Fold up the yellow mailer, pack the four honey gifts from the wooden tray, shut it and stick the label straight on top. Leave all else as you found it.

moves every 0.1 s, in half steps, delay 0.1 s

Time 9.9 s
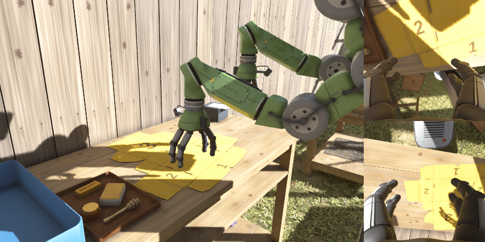C519 R557569511499600499446499416105t518440647i518560647m482560647r482440647e624534488 L504593444499600500585501552104t518560647i518440647m482440647r482560647e569550407

R474504518500500502500t500505500i500490500m500490500r500510500 L484482510500562502500t500495500i500510500m500510500r500490500
R472504520498500502500t500506500i500496500m500496500r500504500 L484484512500562502500t500494500i500504500m500504500r500496500
R470506522t500507500i500497500m500497500r500503500 L484486512500562502500t500493500i500503500m500503500r500497500
R470506522t500500501i500494500m500494500r500506500 L484486512500562500500t500497501i500510500m500510500r500490500e480492512
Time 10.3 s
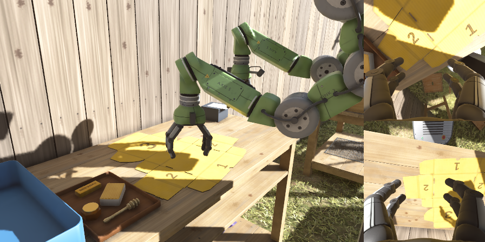C519 R551570515499600498446498416088t518446647i518551647m482551647r482449647e618535490 L501590447498600501600502509087t518553647i518450647m482450647r482550647e565550410

R470506522500500502500t500509500i500479498m500479498r500521498 L484486510500560500500t500502500i500501500m500501500r500499500e480490512
R472508520t500501500i500500499m500500499r500500499 L482486512500560502500t500498500e482490510
R472510520498500502500t500507499i500496500m500496500r500504500e474498514 L484486512500562502500t500497499e482494510
R472508520t500499499i500511500m500511500r500489500e474492514 L484486512500562502500e480494510
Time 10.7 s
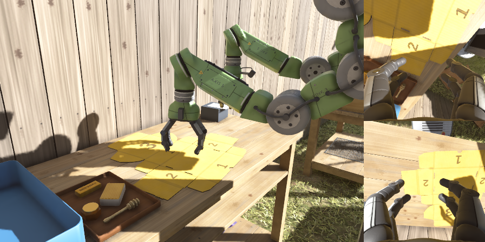C519 R544573520499600497446497416073t518452647i518541646m482541646r482459646e611536494 L497588450497600501594503466083t518551647i518452647m482452647r482548647e561548412

R472510522498500502500e476494514 L484488510502562502500e482492510
R472512522i500506500m500506500r500494500e476500514 L482490510502562502500e480492510
R474510520500500504500 L482488512502562502500e480490510
R476510516 L484490512500562500500e478490512
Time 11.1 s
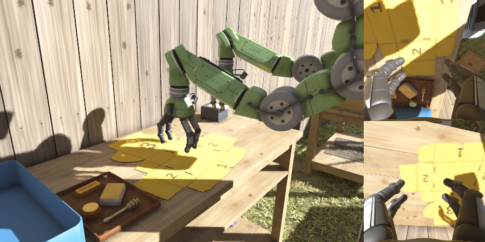C519 R538575524498600496446495416081t518452646i518548646m482548646r482452646e606535497 L493585452498600503570504428081t518549647i518451647m482451647r482549647e558547414

R478508516500498502500 L484488510500560500500e478488510
R480508516 L484488512502562502500e480486510
R482508514498500502500 L484490512502562502500
R484508512 L484492512502562500500
